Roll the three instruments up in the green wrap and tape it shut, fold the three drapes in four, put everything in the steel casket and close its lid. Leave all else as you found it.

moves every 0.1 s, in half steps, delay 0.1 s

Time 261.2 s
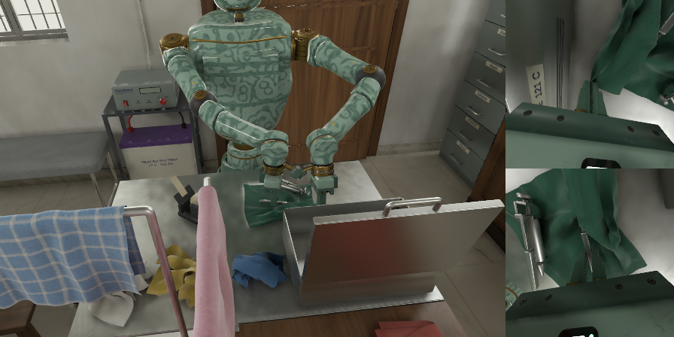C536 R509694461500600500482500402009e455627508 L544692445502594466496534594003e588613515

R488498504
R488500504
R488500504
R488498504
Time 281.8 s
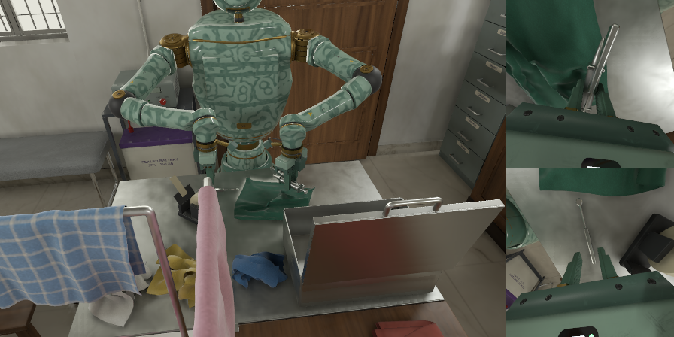C536 R457685482500600500503500400030e390625508 L524690479500600500567500574022e585612513

L553498500
L551498503
L551498503e532494526
L551498503e530492524
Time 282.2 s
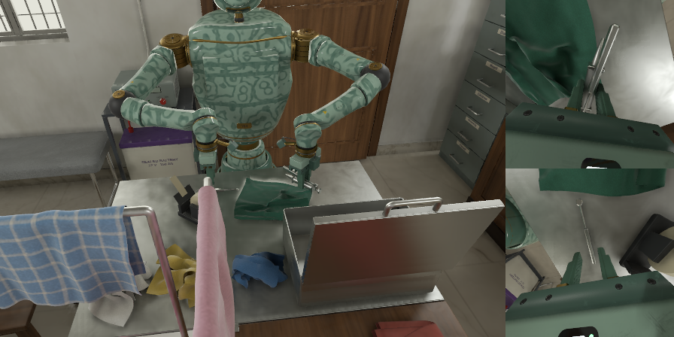C536 R457685482500600500503500400030e390625508 L536690479500600500567500574022e593612518

L551498501e530494526
L551498501
L553498500
L553498502
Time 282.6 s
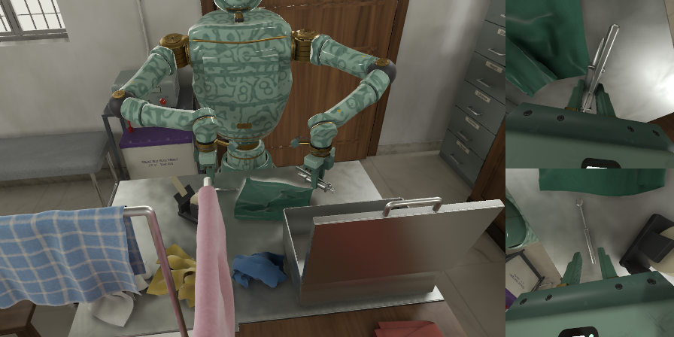C536 R457685482500600500503500400030e390625508 L547690479500600500567500574022e599611524

L553498502
L551498501
L551498501
L551498501
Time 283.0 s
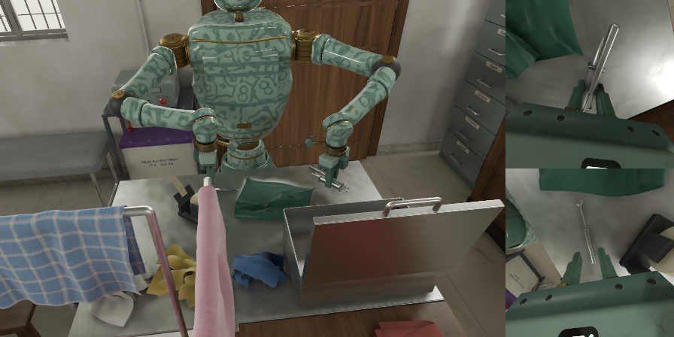C536 R457685482500600500503500400030e390625508 L558690479500600500567500574022e605611530

L553498502
L553498502
L547498501
L528502500
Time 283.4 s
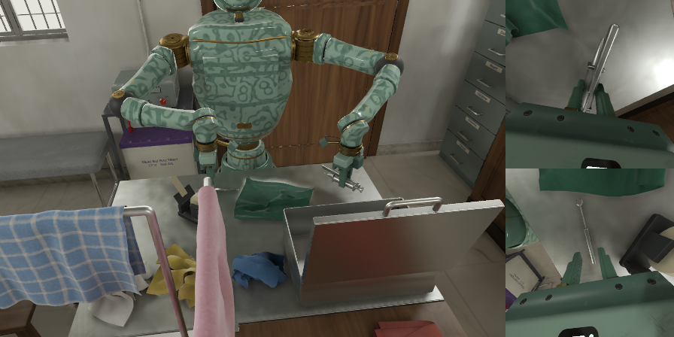C536 R457685482500600500503500400030e390625508 L570690479500600500567500574022e609611536

L510508501
L500510500
L498512500
L500512502
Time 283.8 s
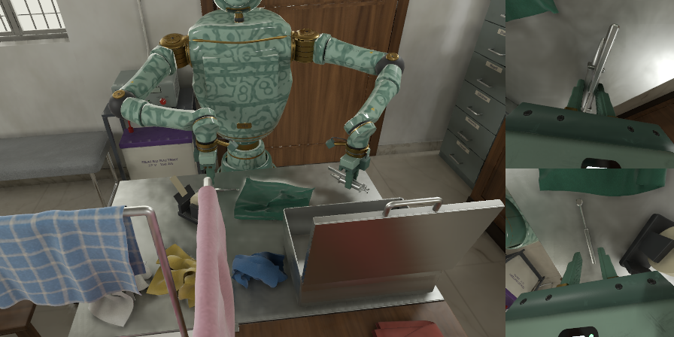C536 R457685482500600500503500400030e390625508 L574692479500600500567500574022e610612537

L500510502
L498510500
L498510500500500500508
hold
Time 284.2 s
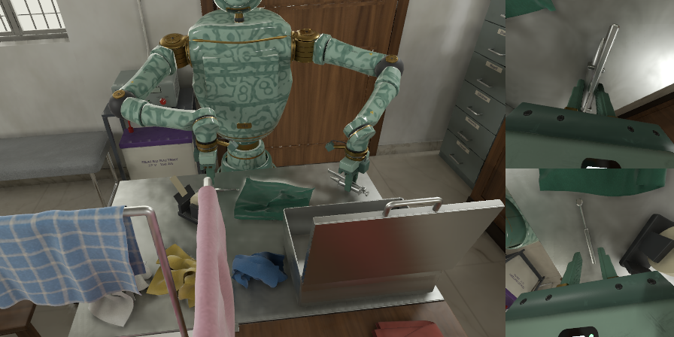C536 R457685482500600500503500400030e390625508 L574695479500600500567500574022e609613537

L500500502498500500518
hold
L500496502500500500500
L500480500
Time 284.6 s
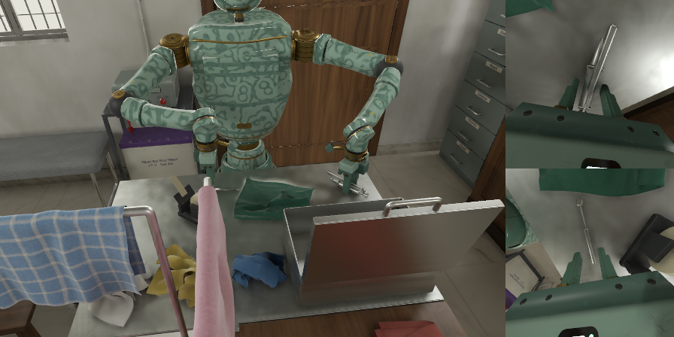C536 R457685482500600500503500400030e390625508 L574696479500600499567500574040e609614537

L500464500
L500456502e505476503
L500454502500500500504
L498456500
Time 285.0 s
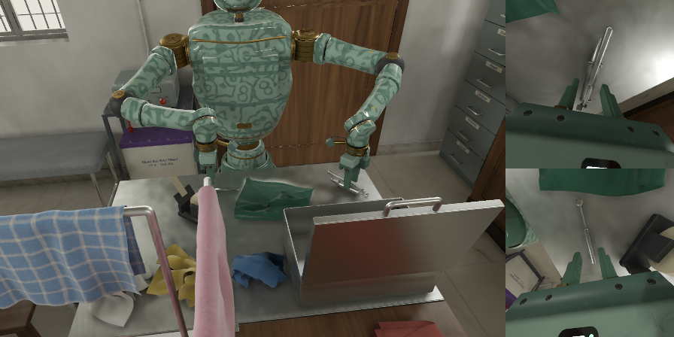C536 R457685482500600500503500400030e390625508 L574689479500600499567500574040e610611538

L500460502
L500474502
hold
hold
